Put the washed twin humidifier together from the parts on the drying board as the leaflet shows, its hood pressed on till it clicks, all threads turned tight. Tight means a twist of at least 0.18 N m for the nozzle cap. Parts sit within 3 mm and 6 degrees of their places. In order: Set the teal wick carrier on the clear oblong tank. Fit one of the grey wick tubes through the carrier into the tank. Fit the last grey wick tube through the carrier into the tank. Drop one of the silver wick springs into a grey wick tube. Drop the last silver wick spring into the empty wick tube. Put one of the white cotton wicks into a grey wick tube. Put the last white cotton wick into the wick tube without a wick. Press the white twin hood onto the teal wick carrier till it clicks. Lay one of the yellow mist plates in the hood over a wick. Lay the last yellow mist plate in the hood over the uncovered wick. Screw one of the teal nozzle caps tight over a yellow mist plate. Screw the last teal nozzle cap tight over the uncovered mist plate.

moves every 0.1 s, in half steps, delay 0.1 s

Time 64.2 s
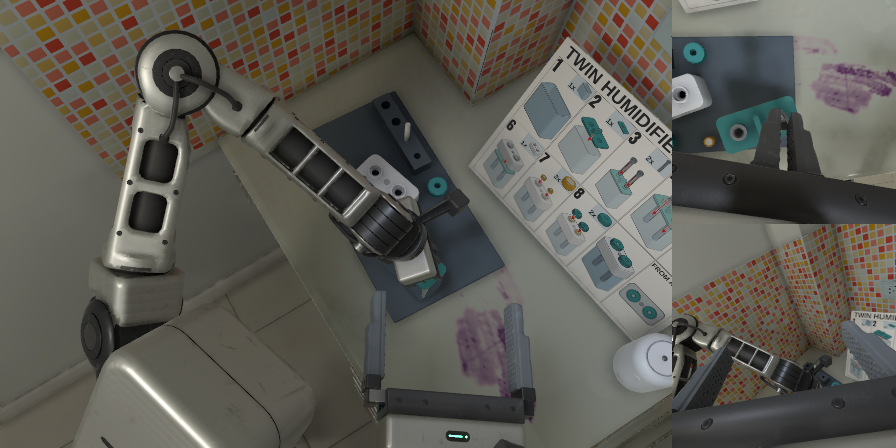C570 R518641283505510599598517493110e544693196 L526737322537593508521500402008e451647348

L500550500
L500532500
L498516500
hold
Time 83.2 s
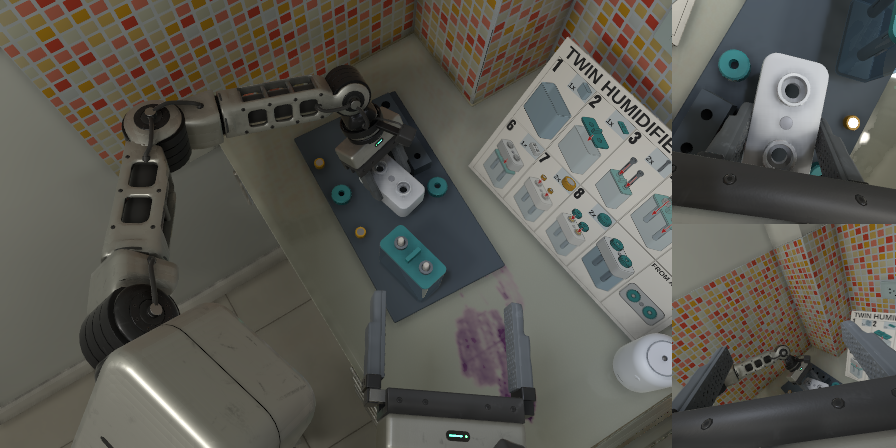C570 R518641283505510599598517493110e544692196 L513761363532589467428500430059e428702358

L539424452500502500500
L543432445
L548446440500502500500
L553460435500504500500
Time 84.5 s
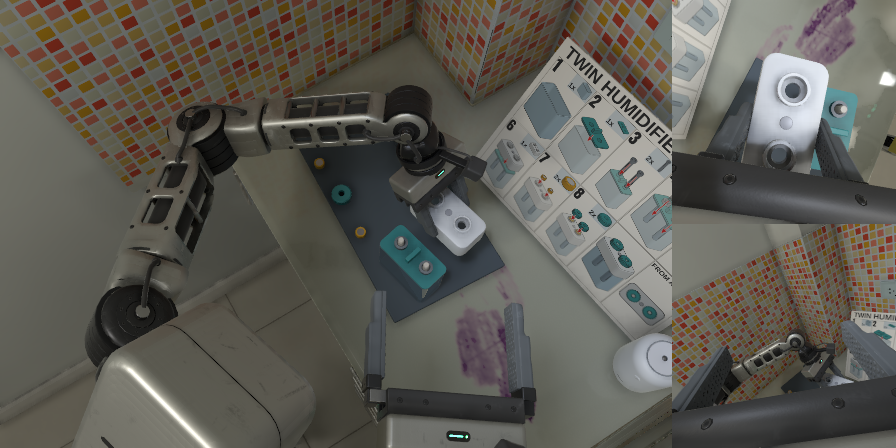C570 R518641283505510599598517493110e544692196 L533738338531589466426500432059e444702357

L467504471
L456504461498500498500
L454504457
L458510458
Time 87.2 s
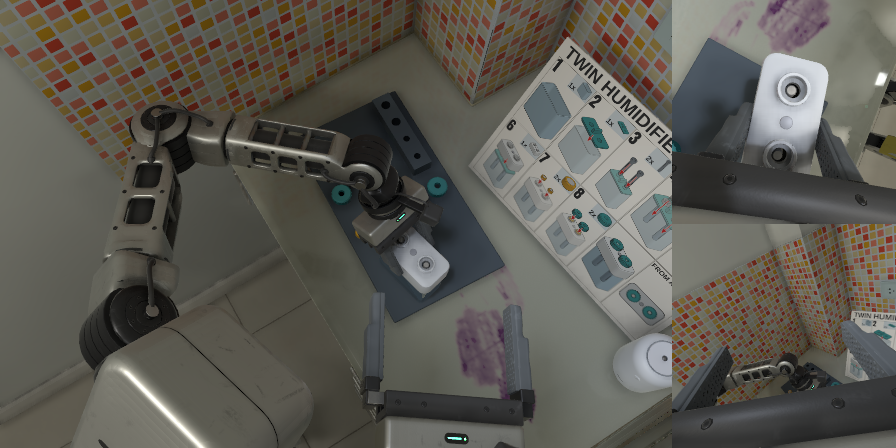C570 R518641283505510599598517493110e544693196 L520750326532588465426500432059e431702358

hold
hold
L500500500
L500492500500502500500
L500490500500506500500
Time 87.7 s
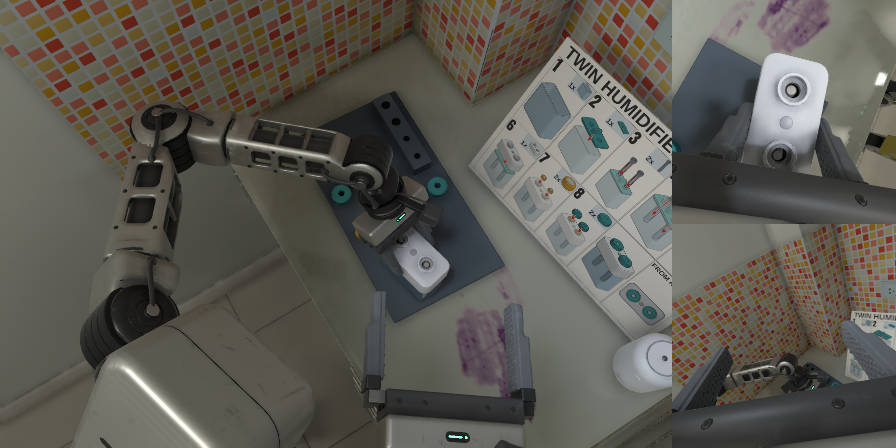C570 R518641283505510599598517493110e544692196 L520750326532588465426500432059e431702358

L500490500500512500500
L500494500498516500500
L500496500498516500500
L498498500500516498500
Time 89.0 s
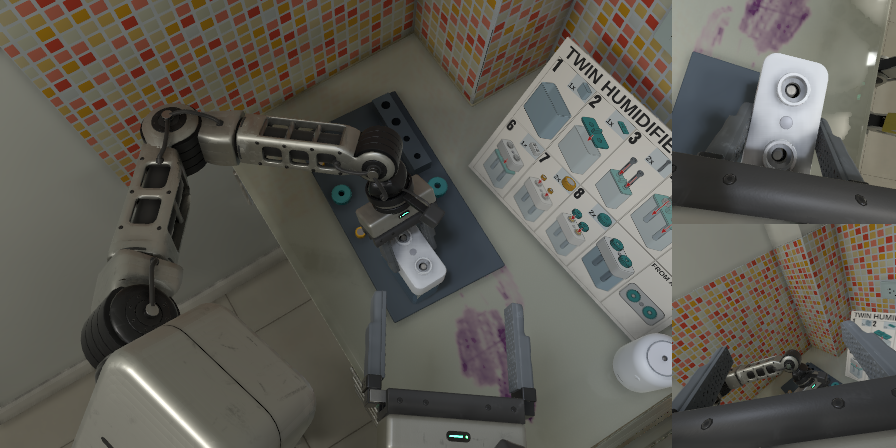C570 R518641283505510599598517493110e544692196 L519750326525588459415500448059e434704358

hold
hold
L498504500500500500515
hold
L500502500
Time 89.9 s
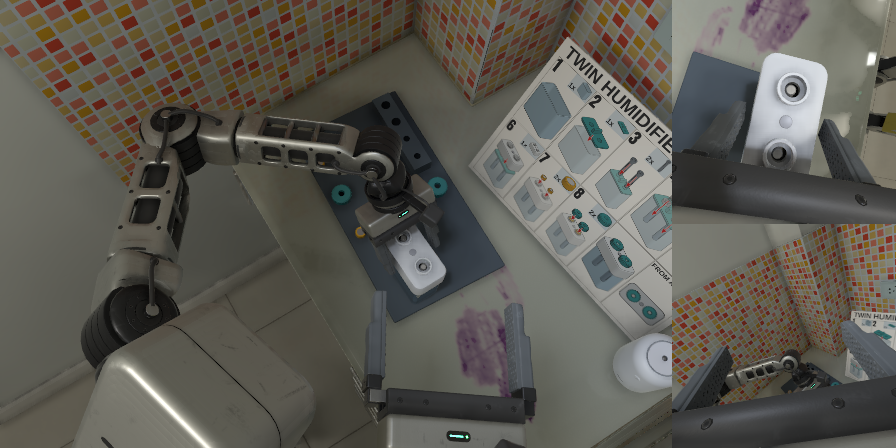C570 R518641283505510599598517493110e544692196 L519749326525588459415500448074e434704358

L495450503500496502500
L486464509500486502500
L476486520502474502500
L467502526502466502500
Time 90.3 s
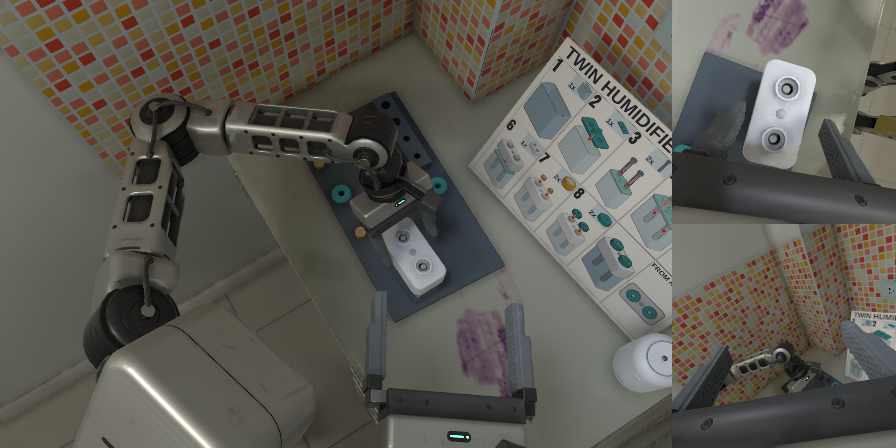C570 R518641283505510599598517493110e544692196 L517740328528588461419500441074e432699359

L463504529502464502500
L463504529503464503500
L463502529501464504500
L463502529501464504500
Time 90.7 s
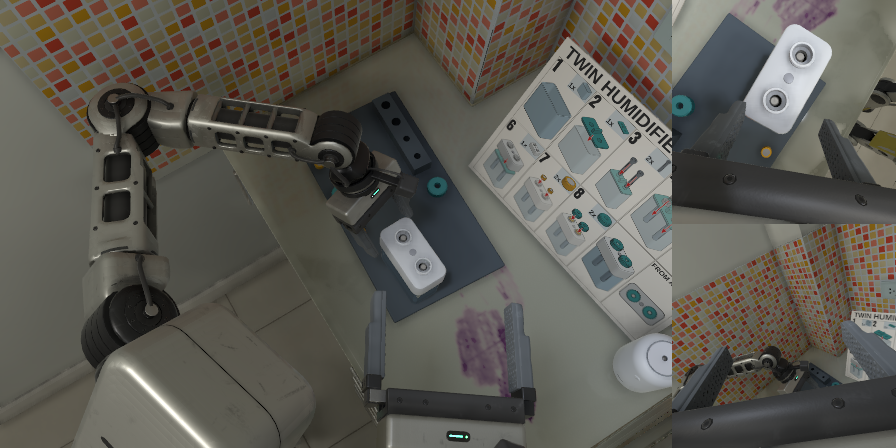C570 R518641283505510599598517493110e544692196 L509741334535589472437500422074e420692359

L463504529503466503500
L469510525503466503500
L474518522501464504500
L481528517501464504500
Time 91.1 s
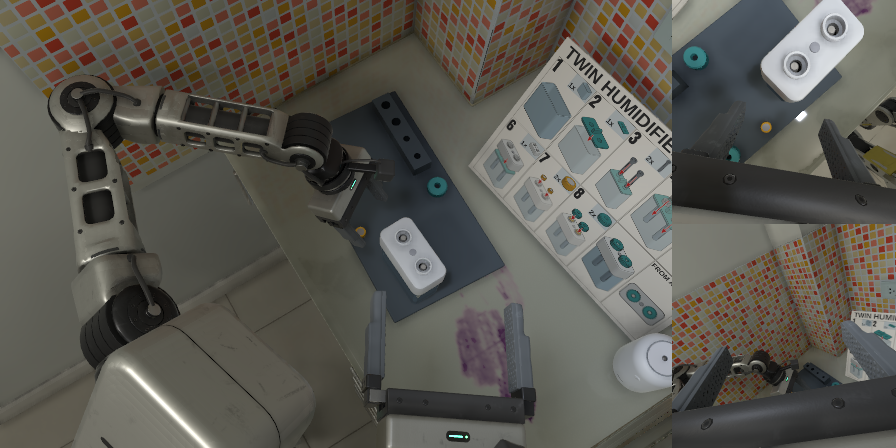C570 R518641283505510599598517493110e544692196 L502742340539591483460500408074e411684357

L486538511501464504500
L492542510501464504500
L494544510501464504500
L494546508501464504500
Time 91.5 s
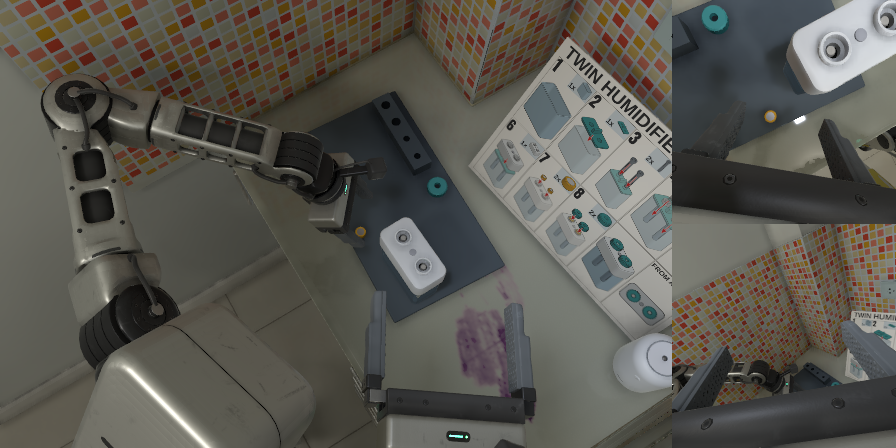C570 R518641283505510599598517493110e544692196 L500750343539592494486499401074e409682357

L493546506501464504500
L494546508501464504500
L492546508501464504500
L494540508500468502500
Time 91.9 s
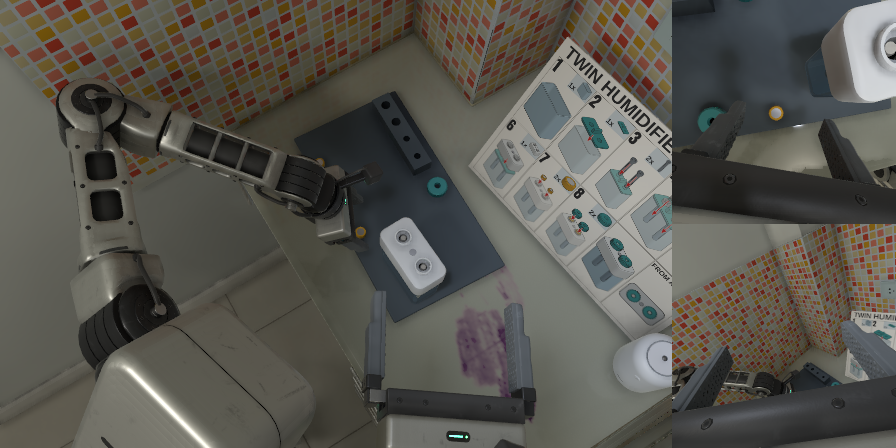C570 R518641283505510599598517493110e544692196 L498760344537593504512500401074e411686357

L495530505500474502500
L497520503500484502500
hold
hold
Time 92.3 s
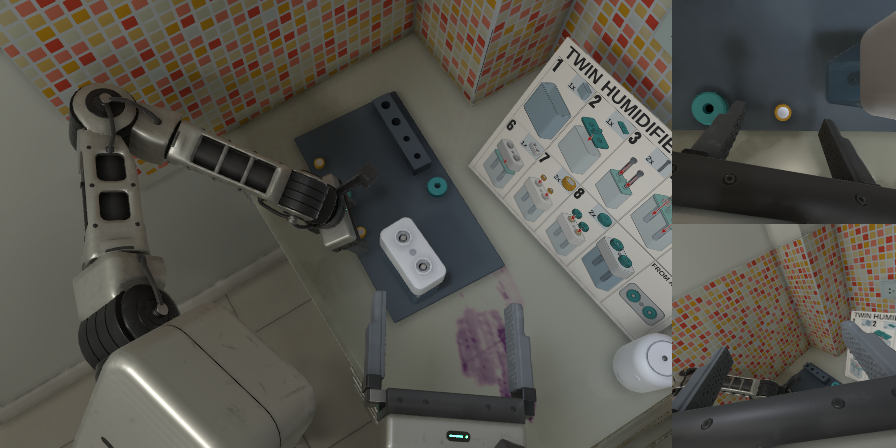C570 R518641283505510599598517493110e544692196 L497766345535593510528500404074e413690358

L500500502500500500500
hold
L502508502500500500460
L509520502500500500460
L511530504500500500467
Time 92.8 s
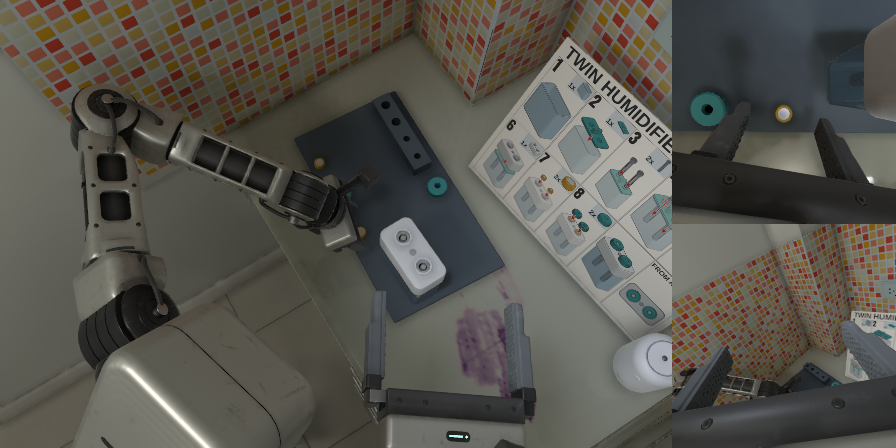C570 R518641283505510599598517493110e544692196 L498767345534593510528500404050e413690358

L511530502
L507522503
L504510499
hold
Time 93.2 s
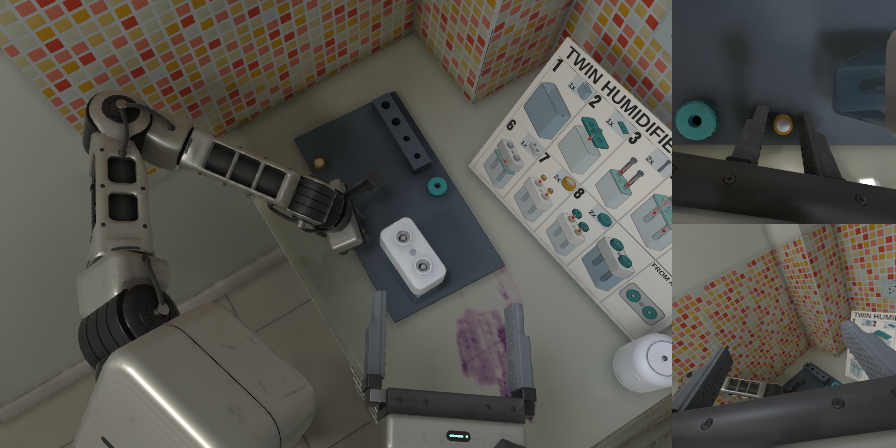C570 R518641283505510599598517493110e544692196 L500773346535593510528500404033e416695358

L500500500
hold
L500500500500500500496
hold
L500500500500500500496
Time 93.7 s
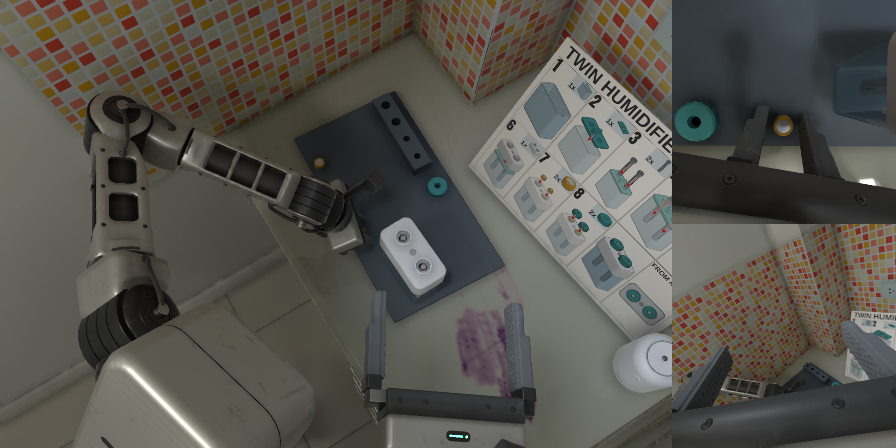C570 R518641283505510599598517493110e544692196 L500773346535593510528500404029e416695358

hold
L500500500498500500496
hold
L500500500500500500496
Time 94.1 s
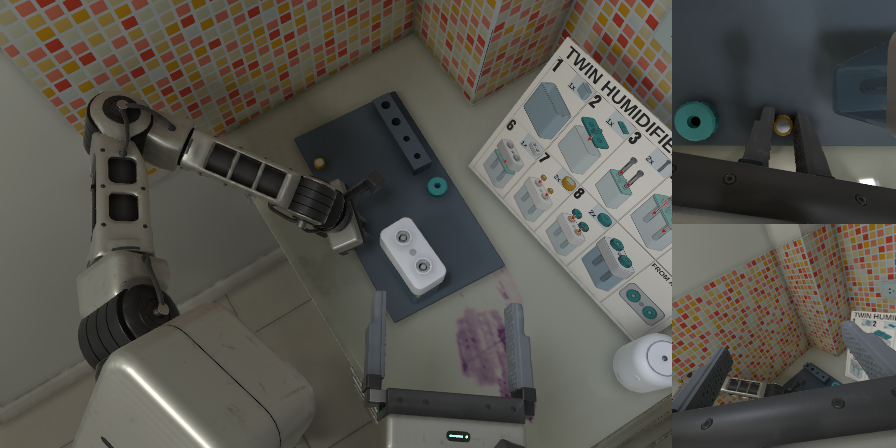C570 R518641283505510599598517493110e544692196 L500773346534593510528500404021e416695358

hold
L500500500500500502496
hold
L500488500
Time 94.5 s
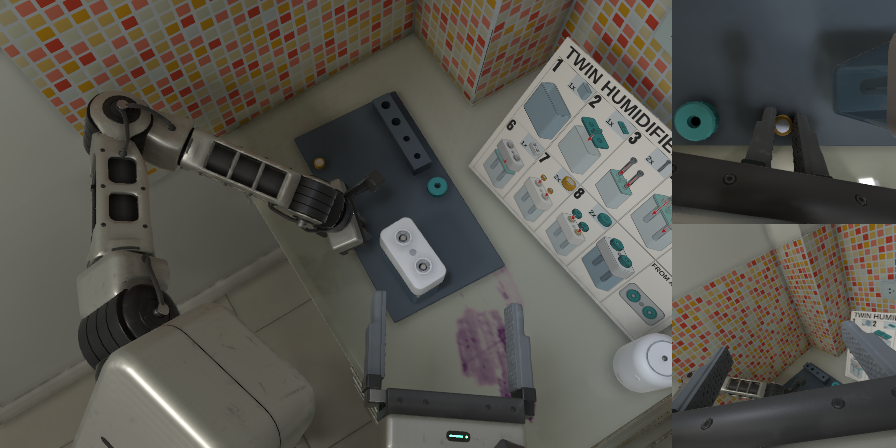C570 R518641283505510599598517493110e544692196 L500773346534594510528500404018e416695358

L500466500
L500436502
L500412502
L500402500
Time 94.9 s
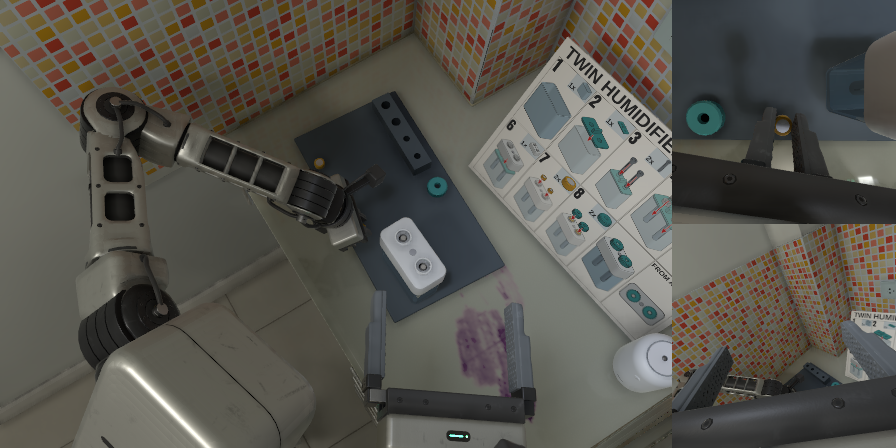C570 R518641283505510599598517493110e544692196 L500766346534594510528500404018e415692358

L502398498500500500500
L511404487
L530414471
L549438452500500500500
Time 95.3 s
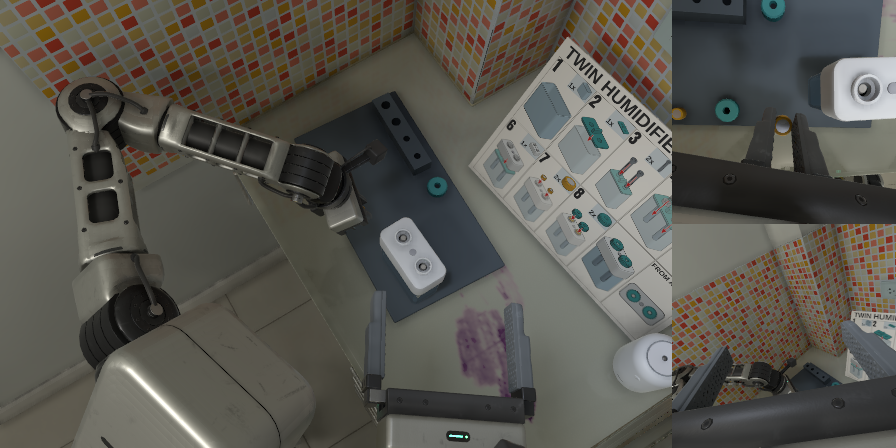C570 R518641283505510599598517493110e544692196 L501742344534594510528500404018e415688358

L564468439e594560510
L573492431e611562502
L574504428
L566510436
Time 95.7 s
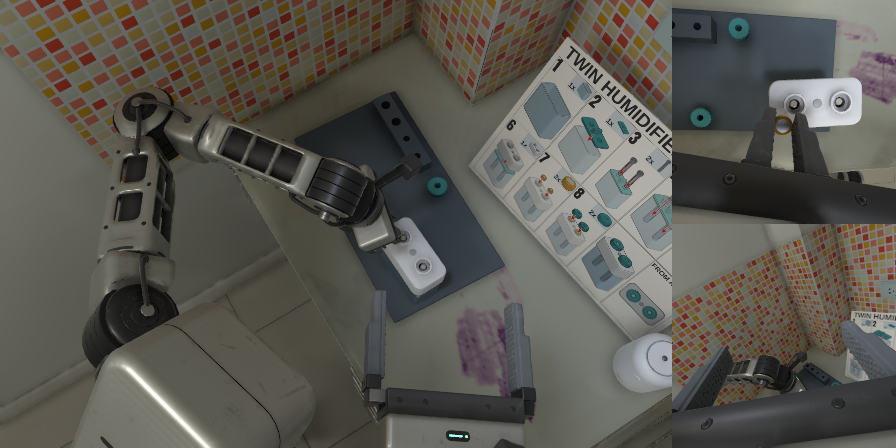C570 R518641283505510599598517493110e544692196 L513736333534594510528500404018e431697359

L551512452
L530510469
L513506487
L503502497
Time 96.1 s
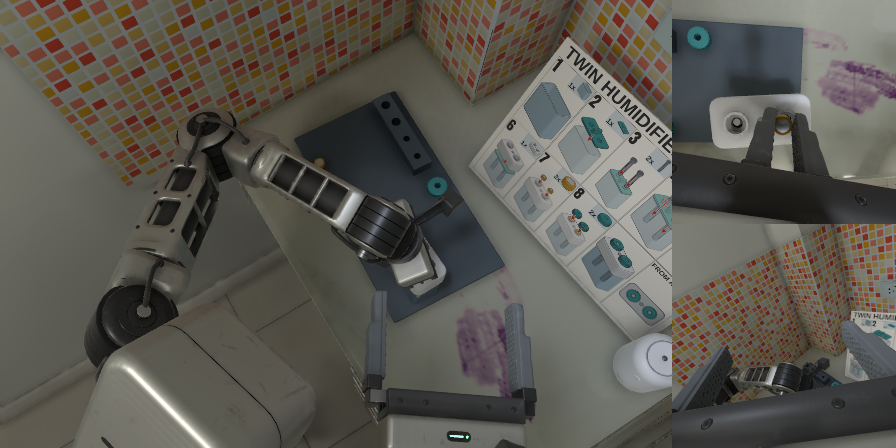C570 R518641283505510599598517493110e544692196 L524738322534594510528500404018e447705356

hold
hold
L500510500
L500518498
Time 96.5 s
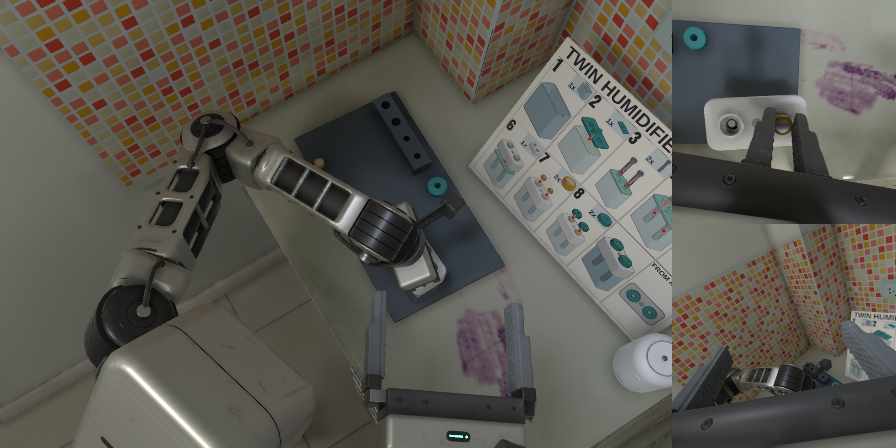C570 R518641283505510599598517493110e544692196 L524738321534593510528500404018e448705355

L498520498
L500514500500500498500
hold
L500502500
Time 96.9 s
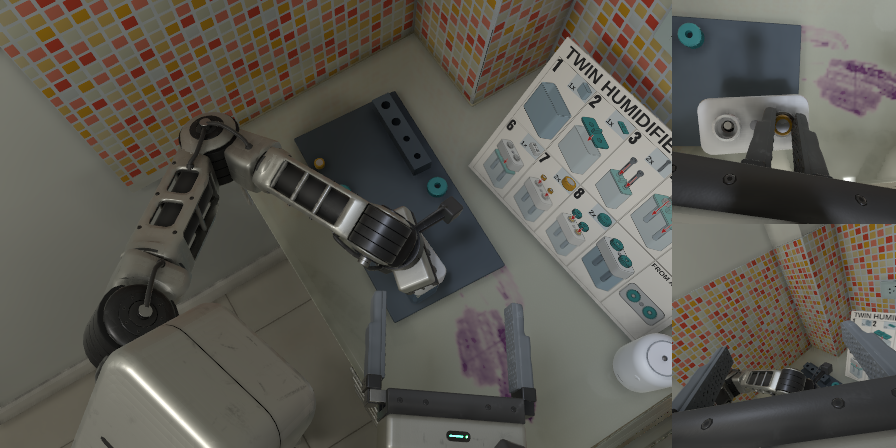C570 R518641283505510599598517493110e544692196 L524742321535593510528500404018e447707355

hold
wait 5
L500498498500500500512
hold
hold
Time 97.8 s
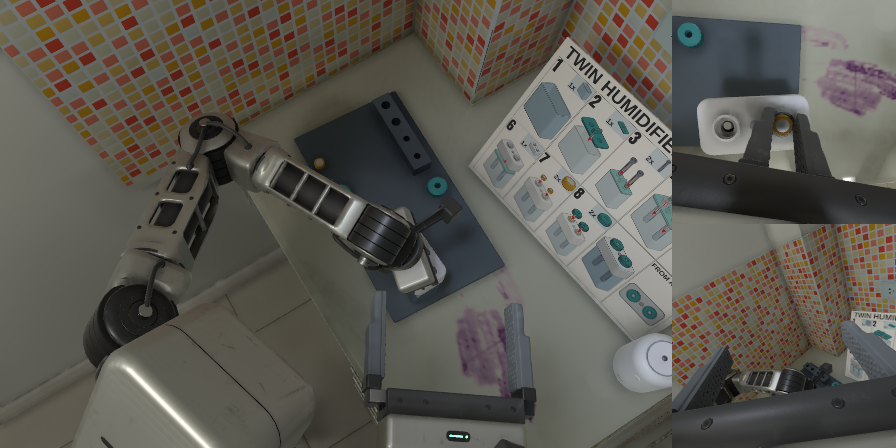C570 R518641283505510599598517493110e544692196 L524742321535593510528500404030e447707355

hold
L499492504
L494474510
L477472528502496500500
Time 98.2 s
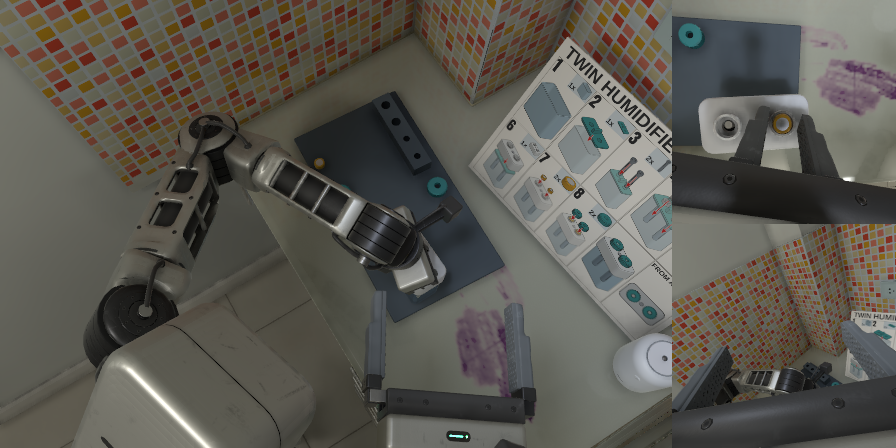C570 R518641283505510599598517493110e544692196 L524740322535593510528500404030e447706355

L453488558502494500500
L438504579500492500500
L431506585498492500500
L431502585500490500500
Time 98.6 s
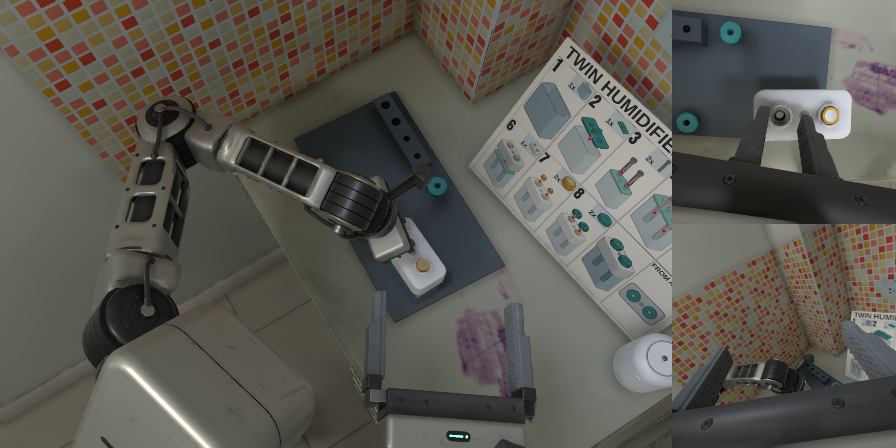C570 R518641283505510599598517493110e544692196 L514738335534593512533500405030e434700358

L431500585500490500500
L431500585500492500500
L431500587500492500500
L433504585500490502500
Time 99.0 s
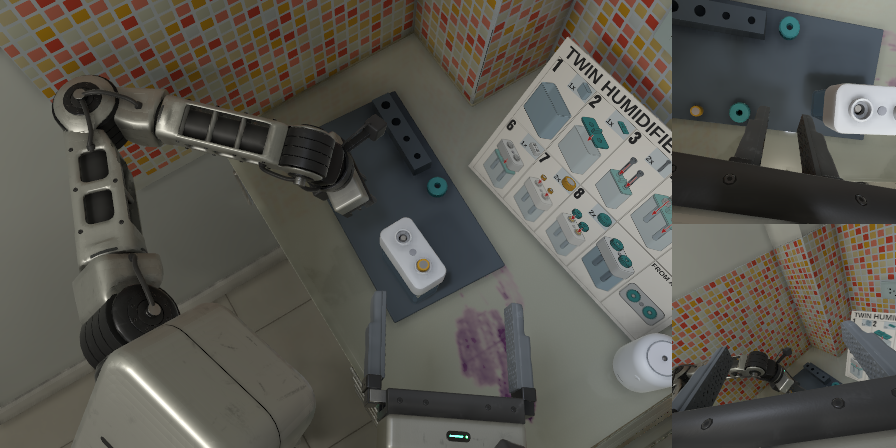C570 R518641283505510599598517493110e544692196 L499738353534593514539500408030e412685358

L432514583500490502500e449442473
L439534577500490500500e462462478
L449560567500490500500
L458582552500490500500
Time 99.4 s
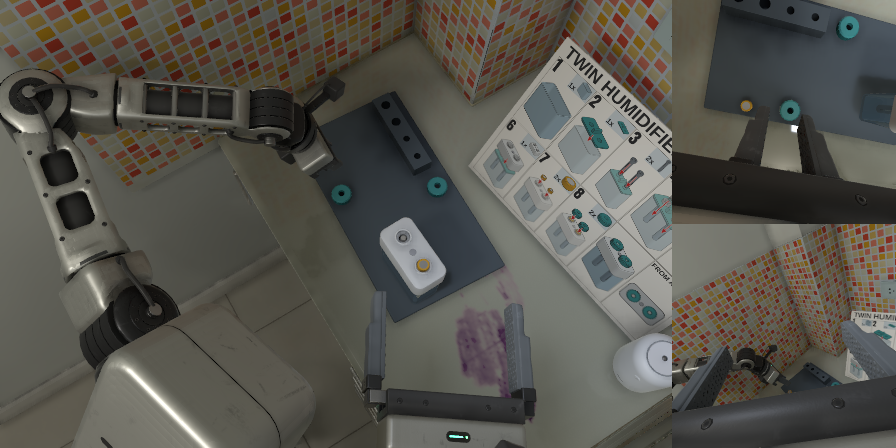C570 R518641283505510599598517493110e544693196 L486743370532593516545500411030e400672352

L468594540500490500500
L476588528500492500500
L482570520500494500500
L489544513
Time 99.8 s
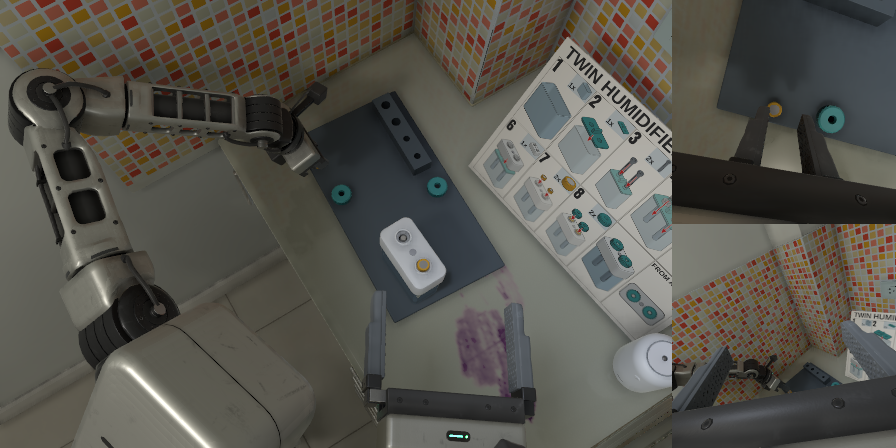C570 R518641283505510599598517493110e544692196 L480762378531593518551500414030e402674353

L495518505502498500500
L498504500
hold
hold
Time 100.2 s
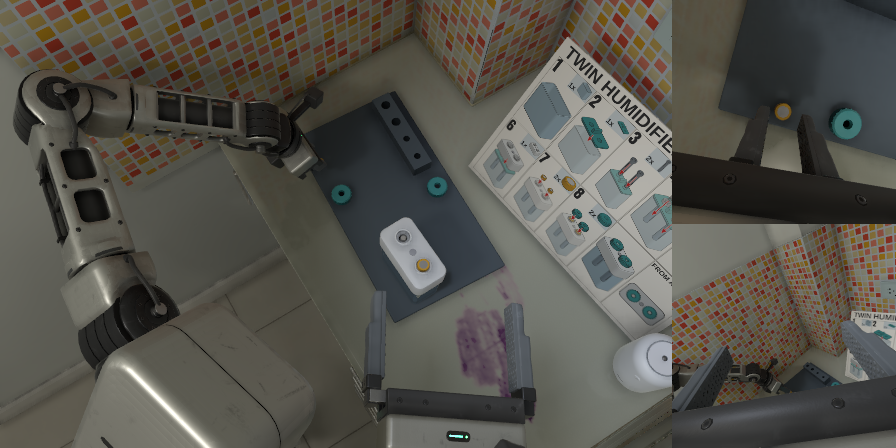C570 R518641283505510599598517493110e544692196 L479766379531593519552500415030e403675354

L505514505500500500503
L512528508
L514532507498500502500
L510526506
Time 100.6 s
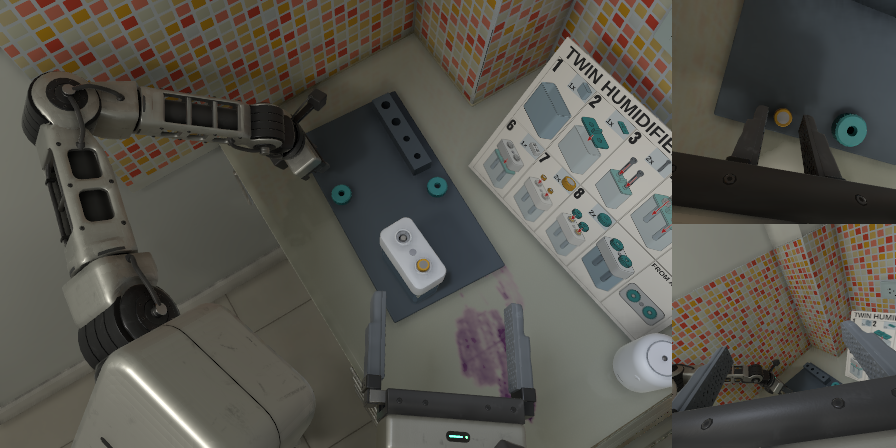C570 R518641283505510599598517493110e544692196 L480770380531593519552500415033e404678355

L505516503500500500500
hold
hold
hold
L500498500500500500496
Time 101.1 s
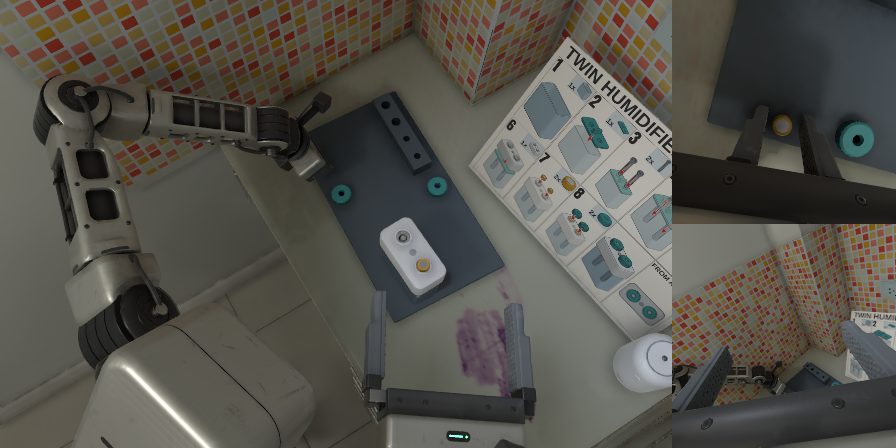C570 R518641283505510599598517493110e544692196 L481773381531593519552500415033e406681356

hold
L500500500500500500496
hold
L500500500500500500496
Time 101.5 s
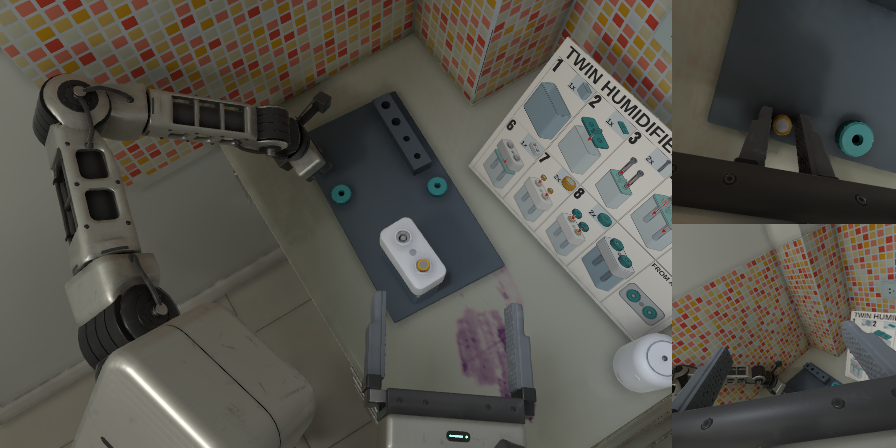C570 R518641283505510599598517493110e544692196 L481773381531593519552500415025e406681356

L500500500
L500500500500500500496
hold
L500500500500500500496
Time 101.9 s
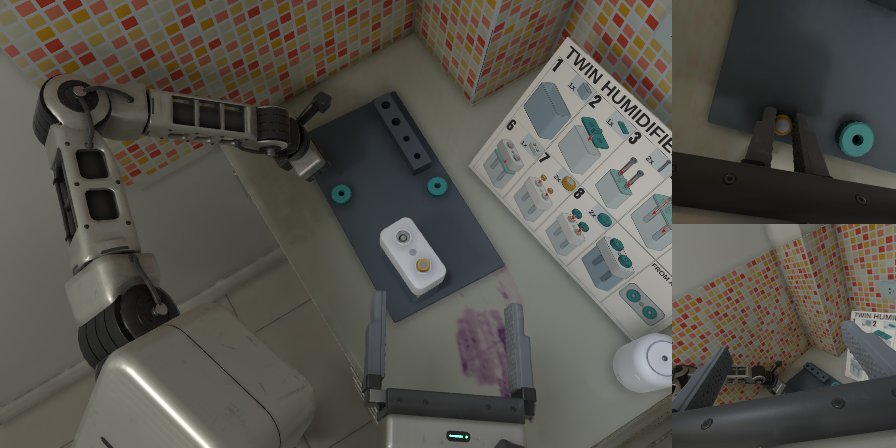C570 R518641283505510599598517493110e544692196 L481773381531593519552500415018e406681356

hold
L502488498500500500496
L506466492
L513440485
L523420472
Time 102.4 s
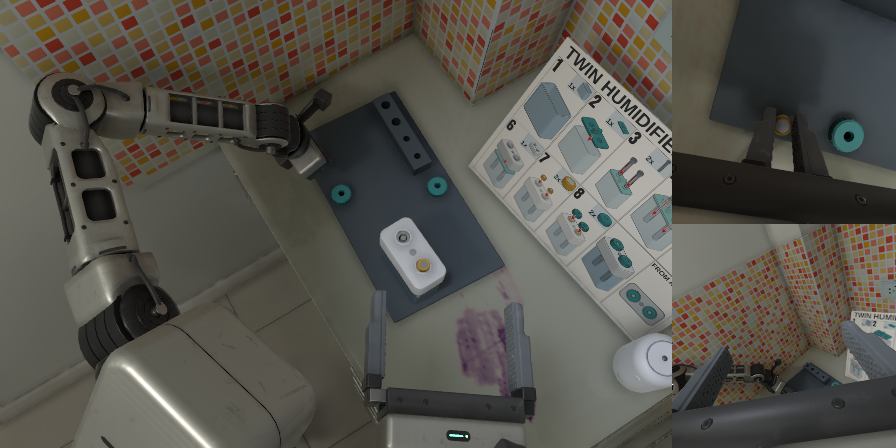C570 R518641283505510599598517493110e544692196 L482768380531593519552500415017e406679355

L529408463
L530406460
L533410456
L540416450
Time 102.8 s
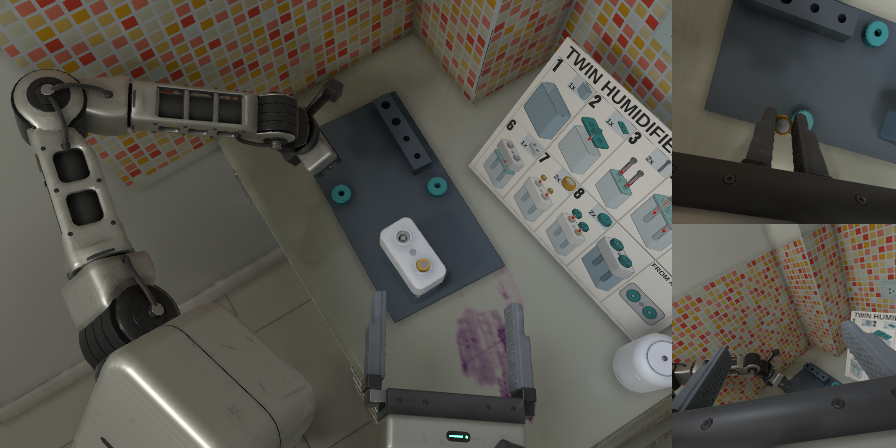C570 R518641283505510599598517493110e544692196 L488748372531593519552500415017e403675354

L548434440
L556458428
L562480421
L566496418
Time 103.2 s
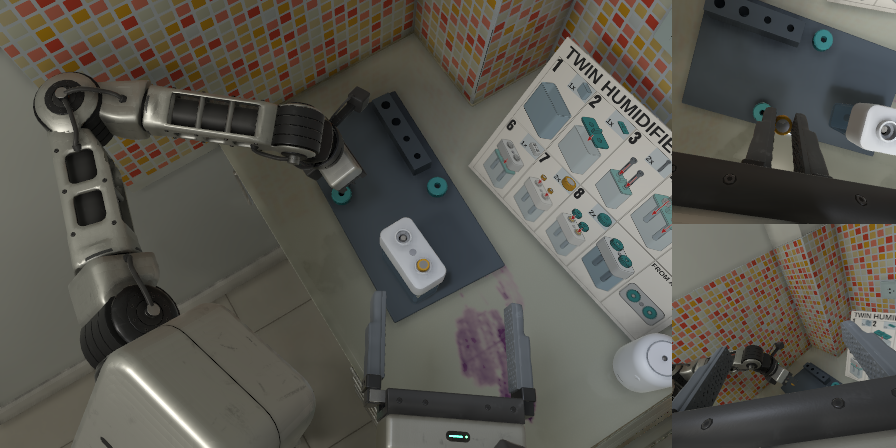C570 R518641283505510599598517493110e544692196 L498736358531593519552500415017e408681356

L567504415e596570516
L565508416e600562506
L557510426e592552498
L545510443e574542492
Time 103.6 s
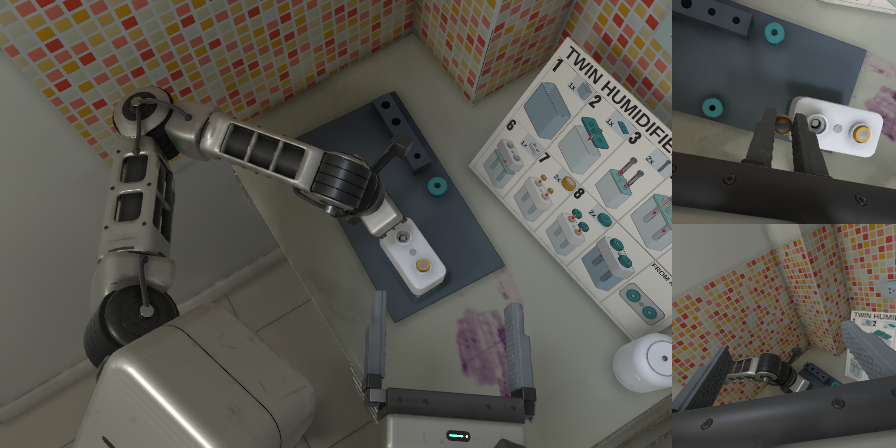C570 R518641283505510599598517493110e544692196 L512737340531593519552500415017e428696359

L529506463
hold
L502502498
hold
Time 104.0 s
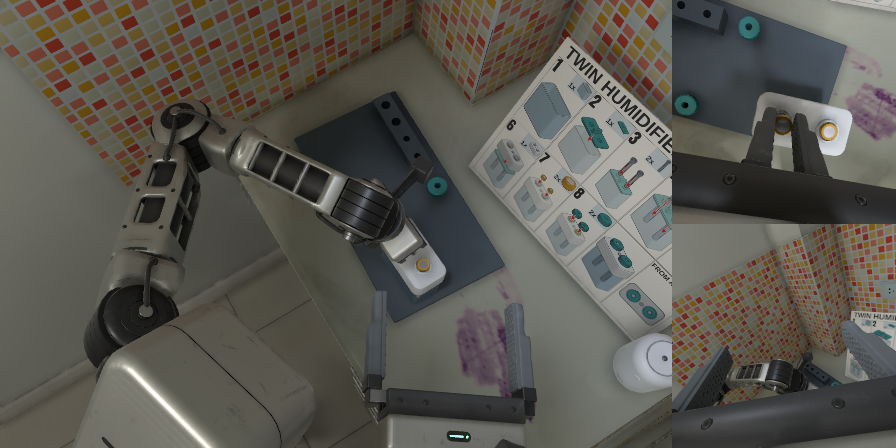C570 R518641283505510599598517493110e544692196 L517738333531593519552500415017e438702358

hold
L500500500
L500502500
L500510500
L500518500
L500518500
